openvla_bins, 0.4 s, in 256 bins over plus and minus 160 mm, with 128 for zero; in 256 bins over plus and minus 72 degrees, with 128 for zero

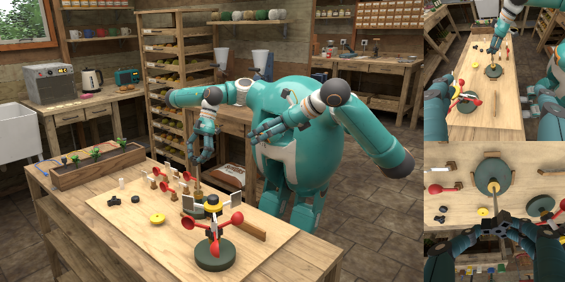R -59 59 1176, -28 96 -1, 72 20 -66, 38, tips 0 -27 145, 12 28 146, -12 28 147. L 168 -21 956, -59 42 69, 70 -18 70, 126, tips 0 75 145, 12 -74 147, -12 -74 147. Base. Camera 715, -3 -93 -36

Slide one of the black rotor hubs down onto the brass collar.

129 153 138 128 128 128 46 128 128 128 128 128 128 128 128 128 128 128 128 128 128 128 255 128 128 128 128 128 128 128 128 128 128 128 128
